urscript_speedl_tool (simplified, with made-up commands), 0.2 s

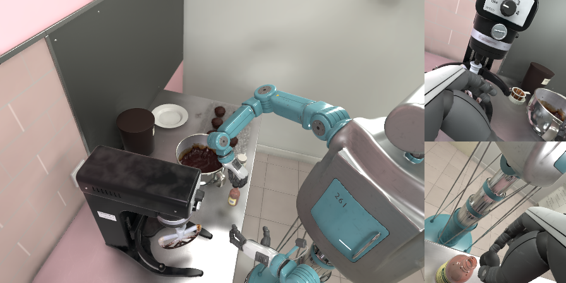R 177 920 672, 0 100 -1, 81 0 -58, 11, tips 15 29 124, 15 65 125, 6 45 63. L 190 817 416, -3 44 90, 100 1 3, 88, tips 15 5 124, 21 -99 126, 4 -98 125. Camera 1076, 6 71 70, 100 -8 0

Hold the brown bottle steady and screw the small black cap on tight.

right: speedl(in_tool([0.032, 0.000, 0.000, 0.00, -0.02, -1.12]), a=5)
right: rq_move(255)
right: set_thumb([0.003, 0.019, -0.003])
right: set_index([0.003, -0.012, -0.003])
right: set_middle([0.000, 0.000, 0.000])
left: speedl(in_tool([0.000, 0.000, 0.000, 0.00, 0.00, 0.00]), a=5)
left: rq_move(19)
left: set_thumb([0.000, 0.000, 0.000])
left: set_index([0.000, 0.000, 0.000])
left: set_middle([0.000, 0.000, 0.000])
